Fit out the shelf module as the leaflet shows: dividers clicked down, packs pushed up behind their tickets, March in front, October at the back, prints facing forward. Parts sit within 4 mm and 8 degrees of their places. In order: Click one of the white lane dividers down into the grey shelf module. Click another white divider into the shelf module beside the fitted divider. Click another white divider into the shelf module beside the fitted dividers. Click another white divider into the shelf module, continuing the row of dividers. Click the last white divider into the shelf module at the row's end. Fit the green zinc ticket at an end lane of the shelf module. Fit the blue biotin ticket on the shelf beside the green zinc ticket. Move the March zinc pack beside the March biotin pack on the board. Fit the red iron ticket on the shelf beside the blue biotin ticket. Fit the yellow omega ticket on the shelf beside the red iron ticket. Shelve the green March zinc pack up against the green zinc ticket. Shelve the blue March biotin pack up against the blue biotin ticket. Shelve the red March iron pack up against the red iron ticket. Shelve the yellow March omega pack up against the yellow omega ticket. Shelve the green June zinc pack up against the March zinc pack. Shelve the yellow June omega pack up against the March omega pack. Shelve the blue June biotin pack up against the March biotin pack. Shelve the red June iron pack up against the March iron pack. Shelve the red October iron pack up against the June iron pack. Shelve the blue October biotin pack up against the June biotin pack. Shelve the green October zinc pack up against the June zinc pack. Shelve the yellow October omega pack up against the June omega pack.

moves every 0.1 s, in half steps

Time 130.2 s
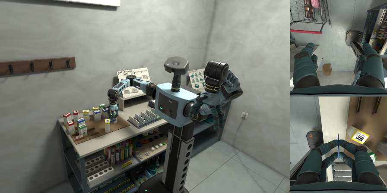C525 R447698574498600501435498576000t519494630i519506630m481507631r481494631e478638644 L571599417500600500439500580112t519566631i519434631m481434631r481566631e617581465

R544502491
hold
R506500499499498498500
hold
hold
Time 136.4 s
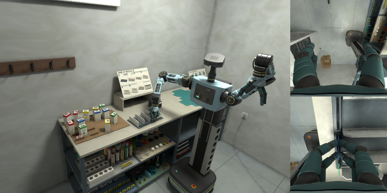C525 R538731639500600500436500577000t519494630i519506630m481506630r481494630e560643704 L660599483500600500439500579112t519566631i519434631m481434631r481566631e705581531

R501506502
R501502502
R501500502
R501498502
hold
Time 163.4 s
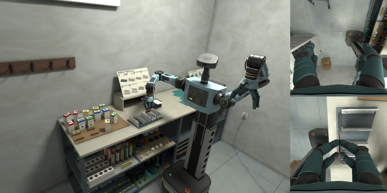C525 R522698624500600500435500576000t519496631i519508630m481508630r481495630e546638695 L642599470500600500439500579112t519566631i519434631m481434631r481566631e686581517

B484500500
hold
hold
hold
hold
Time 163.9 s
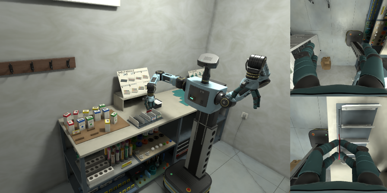C525 R523698625500600500435500576000t519496631i519508630m481508630r481495630e549638697 L643599471500600500439500579112t519566631i519434631m481434631r481566631e689581520

hold
hold
R504524505501498502500
R502554505502498504500
R502596504502496504500
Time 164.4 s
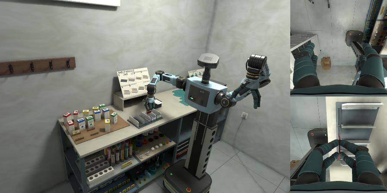C525 R524703626499600501434499575000t519496631i519508630m481507630r481495630e549638697 L644599471500600500439500579112t519566631i519434631m481434631r481566631e689581520

R502622504
R504620505
R504598505
R504560505
R503530503
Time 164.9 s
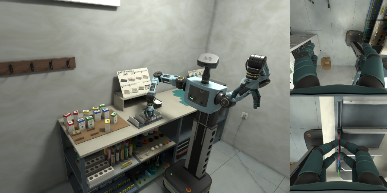C525 R524723626499600501433498575000t519496631i519508630m481507630r481495630e546641694 L644599471500600500439500579112t519566631i519434631m481434631r481566631e689581520

hold
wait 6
R500498500
hold
hold
R500506500501500502500
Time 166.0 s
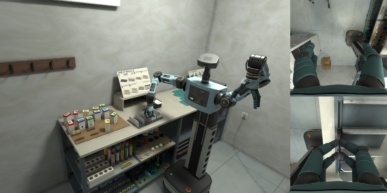C525 R524724626498600501433498575000t519496631i519508630m481507630r481495630e545641694 L644599471500600500439500579112t519566631i519434631m481434631r481566631e689581520

R499514498502498504500
R499522498
R502524499
R503526501
R503526501t500518490i500469479m500470480r500525484
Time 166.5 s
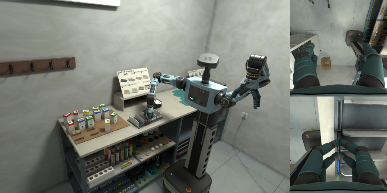C525 R523728626497600502433497574000t519496631i519508630m481507630r481495630e544642692 L644599471500600500439500579112t519566631i519434631m481434631r481566631e689581520

R500524500
R500522500
hold
hold
R500502500
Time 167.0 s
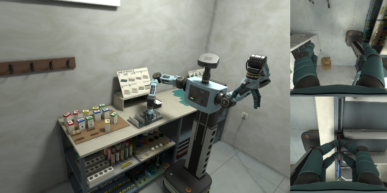C525 R523731626497600502433497574000t519496631i519508630m481507630r481495630e543643691 L644599471500600500439500579112t519566631i519434631m481434631r481566631e689581520

R501500502 L498500501
hold
hold
R500500500
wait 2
Rt500509496i500483492m500484492r500514493
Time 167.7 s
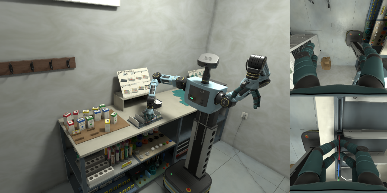C525 R523731626497600502433497574000t519496631i519508630m481507630r481495630e543643691 L644599471500600500439500579112t519566631i519434631m481434631r481566631e689581520

R500498500t501500500i500499500m500499500r500500499
Rt500498500i500502500m500502500r500498500
Rt500496500i500504500m500504500r500496500
Rt500488499i500510499m500510499r500490500
Rt500486500i500513500m500513500r500487501
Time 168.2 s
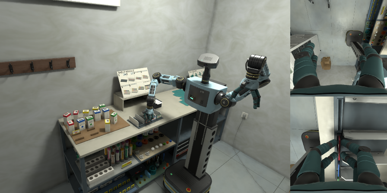C525 R523731626497600502433497574011t519487631i519515631m481514631r481488630e543643691 L643599471500600500439500579112t519566631i519434631m481434631r481566631e689581520

Rt500490500i500507500m500508500r500491501
Rt500496500i500502500m500503500
hold
Rm500499500
Ri500499500
hold
R503486501
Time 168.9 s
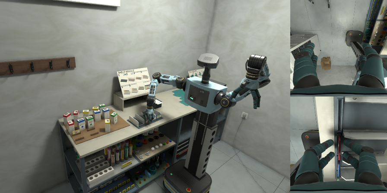C525 R523731626497600502433497574023t519481631i519519631m481519631r481481631e543643692 L643599471500600500439500579112t519566631i519434631m481434631r481566631e689581520

R503466501
R501432502
R501400502
R483382506503502501500
R450386511509502505500
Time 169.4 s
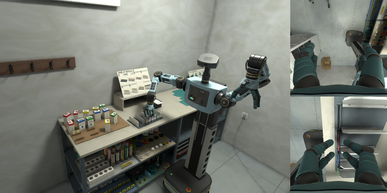C525 R523717626496600502433496574022t519481631i519519631m481519631r481481631e546640695 L643599471500600500439500579112t519566631i519434631m481434631r481566631e689581520

R411412516512504508500
R376446521516506511500
R356476525517506514500
R348490527520506515500e455504448
R344496528521506517500e453504440
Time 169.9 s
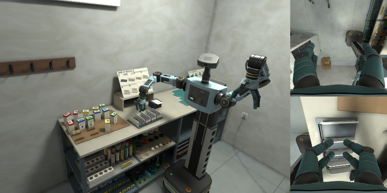C525 R499706630490599512436485576022t519481631i519519631m481519631r481481631e541640690 L643599471500600500439500579112t519566631i519434631m481434631r481566631e689581520

R344498528521506517500e452502432
R347498529519506518500
R350498528519504518500
R366498525518504516500
R393498520515502515500
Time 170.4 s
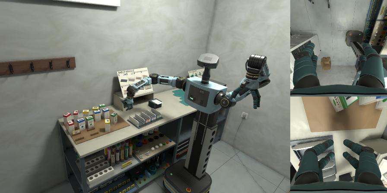C525 R468706636482595525442469575022t519481631i519519631m481519631r481481631e532641675 L643599471500600500439500579112t519566631i519434631m481434631r481566631e689581520

R428498515512502512500
R462498508
hold
hold
hold
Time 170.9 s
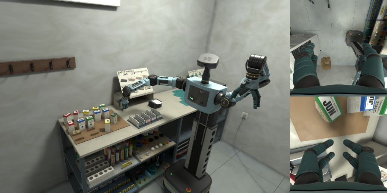C525 R458706637478593530444463574022t519481631i519519631m481519631r481481631e530642668 L644599471500600500439500579112t519566631i519434631m481434631r481566631e689581520

hold
hold
B503500500
B509500500
B516500500
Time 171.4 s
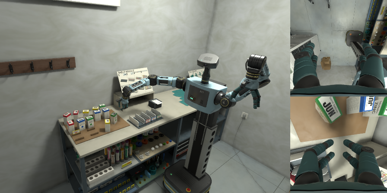C525 R457705637477593530444462574022t519481631i519519631m481519631r481481631e528642667 L643599471500600500439500579112t519566631i519434631m481434631r481566631e688581519

B522500500
R497502497 B529500500
B535500500
B540500500
B544500499
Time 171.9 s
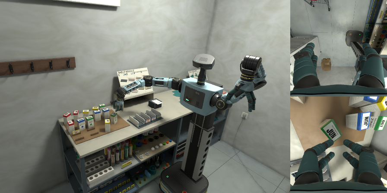C525 R444706627477593530444462574022t519481631i519519631m481519631r481481631e516642657 L630599461500600500439500579112t519566631i519434631m481434631r481566631e675581509

B549500499
B553500500
B556500500
B558500500
B560501500
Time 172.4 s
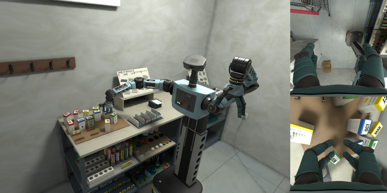C525 R422706610477593530444462574022t519481631i519519631m481519631r481481631e494642641 L607599444500600500439500579112t519566631i519434631m481434631r481566631e653581492

B561501500
B560500499
B560500499
B559500500
B557500500
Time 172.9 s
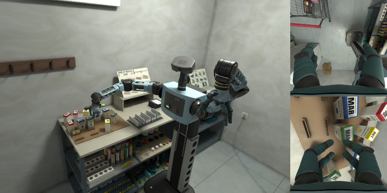C525 R397706591477593530444462574022t519481631i519519631m481519631r481481631e469642622 L582599424500600500439500580112t519566631i519434631m481434631r481566631e629581473

B553500500
B550500499
B546500500
B541500500
B536500500
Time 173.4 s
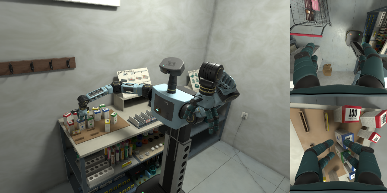C525 R377706576477593530444462574022t519481631i519519631m481519631r481481631e449642607 L562599409500600500439500580112t519566631i519434631m481434631r481566631e609581458

B530500499
B524500500
B518500500
B512500500
hold
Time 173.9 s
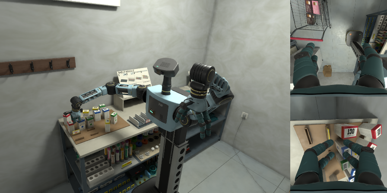C525 R368706569477593530444462574022t519481631i519519631m481519631r481481631e440642600 L552599402500600500439500580112t519566631i519434631m481434631r481566631e599581451

hold
hold
hold
hold
hold
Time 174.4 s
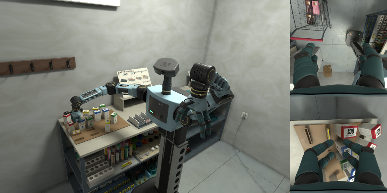C525 R368706569477593530444462574022t519481631i519519631m481519631r481481631e440642599 L553599402500600500439500580112t519566631i519434631m481434631r481566631e599581450

R499518498
R500536496
R500566496
R499584494500498500500
R500584496
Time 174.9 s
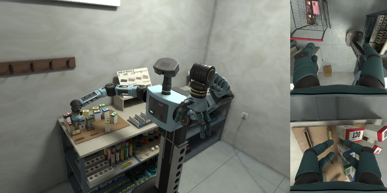C525 R367714568478593530444462574022t519481631i519519631m481519631r481481631e439645596 L553599402500600500439500580112t519566631i519434631m481434631r481566631e599581450

R501570497
R502542499
hold
R503504501498500501500
hold
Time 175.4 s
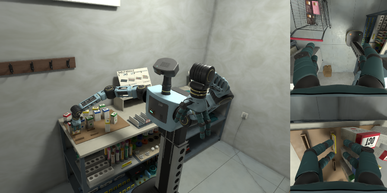C525 R367724567477593530444462574022t519481631i519519631m481519631r481481631e439648594 L553599402500600500439500580112t519566631i519434631m481434631r481566631e599581450

hold
hold
hold
hold
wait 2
R505514502500498500500t500497500i500504500m500504500r500496500
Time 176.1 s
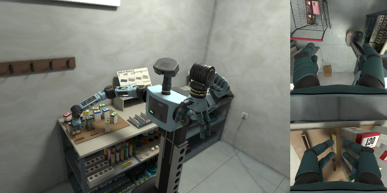C525 R367724567477593530444463574022t519481631i519519631m481519631r481481631e439648594 L553599402500600500439500580112t519566631i519434631m481434631r481566631e599581450

R505530502
R505542502501498502500
R504544500
R504530498
R503516501
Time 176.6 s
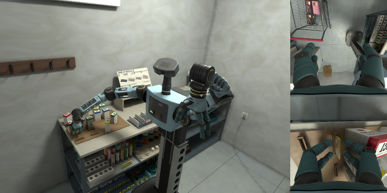C525 R368731568477593530443462573029t519478631i519523631m481523631r481477631e439651592 L552599402500600500439500580112t519566631i519434631m481434631r481566631e599581450

hold
R503500501
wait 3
Rt500504500i500496500m500496500r500505500
hold
Rt500504500i500496500m500496500r500505500
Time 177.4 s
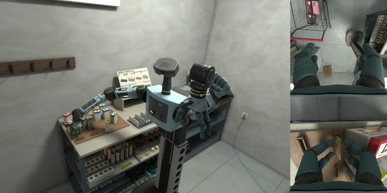C525 R368732568477593530443462573023t519481631i519520631m481520631r481481631e439652592 L552599402500600500439500580112t519566631i519434631m481434631r481566631e599581450

Rt500504500i500496500m500496500r500505500
Rt500504500i500496500m500496500r500505500
Rt500504500i500496500m500496500r500505500
Rt500504500i500496500m500496500r500505500
Rt500504500i500496500m500496500r500505500
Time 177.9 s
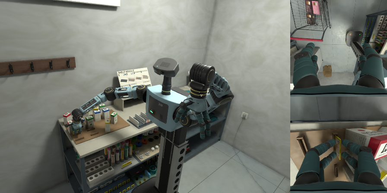C525 R368732568477593530443462573012t519487631i519515631m481515631r481487631e439652592 L552599402500600500439500580112t519566631i519434631m481434631r481566631e599581450

Rt500504500i500496500m500496500r500505500
Rt500504500i500496500m500496500r500505500
Rt500504500i500496500m500496500r500505500
Rt500504500i500496500m500496500r500505500
Rt500504500i500501500m500501500r500501499
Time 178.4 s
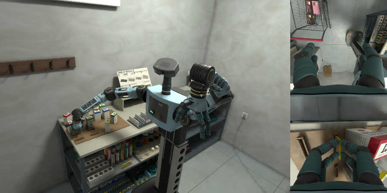C525 R368732567477593530443462573003t519492631i519511631m481511631r481492632e439652592 L553599402500600500439500580112t519566631i519434631m481434631r481566631e599581450

Rt500501499i500498499m500498499r500503498
Rt500503498i500493497m500493497r500508496
Rt500505497i500487494m500487494r500513494
R503490501t500507497i500486494m500486494r500514494
R503472501i500488495m500488495
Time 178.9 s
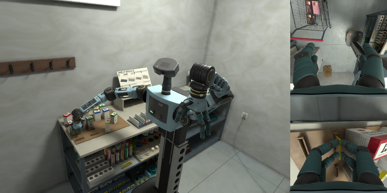C525 R368731567477593530443462573000t519493630i519509630m481509630r481493631e439652592 L552599402500600500439500580112t519566631i519434631m481434631r481566631e599581450

R501454502
R502442504
R502422504
R501396502
R516376497499498498500
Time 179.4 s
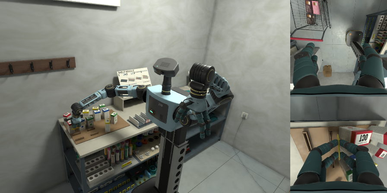C525 R368716568476593530443462573000t519493630i519508630m481508630r481494631e439647596 L552599402500600500439500580112t519566631i519434631m481434631r481566631e599581450

R543366494496498495500
R581386490491498491500
R618424484486498489500
R645462481485498485500
R660486476484498483500
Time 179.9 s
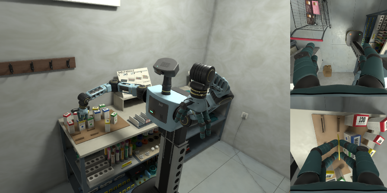C525 R387699564480596522440471574000t519493630i519508630m481508630r481494631e445640611 L553599402500600500439500580112t519566631i519434631m481434631r481566631e599581450

R665494477483498481500i500491496
R667498476482498480500
R667498476480498480500
R664500475483498481500
R646500478484498483500
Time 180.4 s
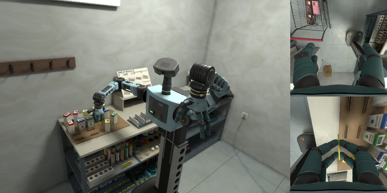C525 R420699559490599509436487576000t519493630i519508630m481508630r481494631e454639624 L553599402500600500439500580112t519566631i519434631m481434631r481566631e598581450

R620500484486498484500
R581500490
R545500493
R521500497
hold
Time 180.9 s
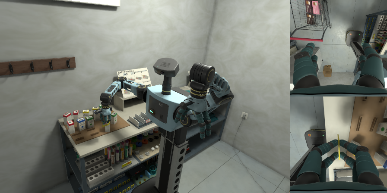C525 R433699557496600504435494576000t519493630i519508630m481508630r481494631e458638627 L552599402500600500439500580112t519566631i519434631m481434631r481566631e598581450

R503500501499500498500
R503500501499500498500
hold
hold
B495500500
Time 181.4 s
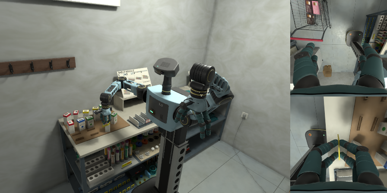C525 R433699557497600504435495576000t519493630i519508630m481508630r481494631e458638627 L553599402500600500439500580112t519566631i519434631m481434631r481566631e598581450

B486500500
B475500500
B465500500
B455500500
B447500500
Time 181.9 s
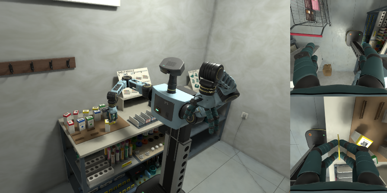C525 R447699567497600504435495576000t519493630i519508630m481508630r481494631e470638637 L566599412500600500439500580112t519566631i519434631m481434631r481566631e611581459

B441500500
B436500500
B432501500
B430501500
B429500500
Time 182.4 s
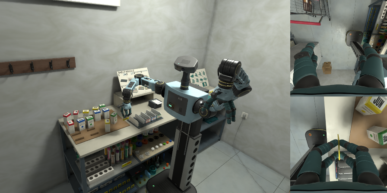C525 R474699588497600504435495576000t519493630i519508630m481508630r481494631e496638656 L594599433500600500440500580112t519566631i519434631m481434631r481566631e637581479

B430500500
B433500500
B438500499
B444500499
B451500500
